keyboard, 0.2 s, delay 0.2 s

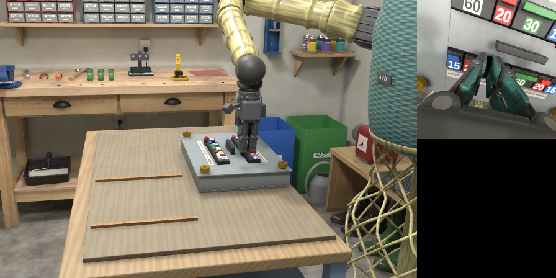R 125 434 1282, 0 100 0, -19 0 98, 11. Base. Camera 528, 1 31 95, 100 -2 0

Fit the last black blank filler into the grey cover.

> z10
